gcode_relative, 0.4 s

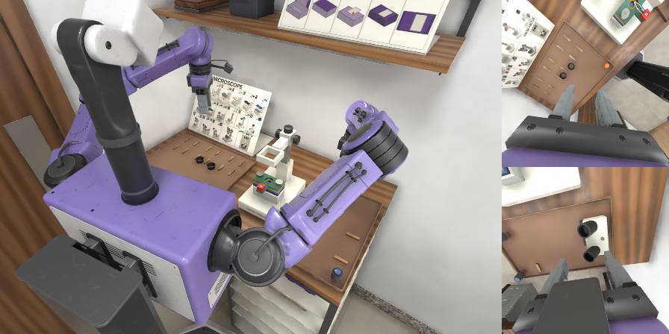R 604 -335 180, -1 0 -100, 99 -17 -1, 70. L 527 166 346, 1 0 -100, -94 -34 -1, 41. Base. Camera -203 -354 812, 69 33 -64, 43 -90 0

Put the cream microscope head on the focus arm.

T1 G91 G1 X19.2 Y6.2 Z-24.2
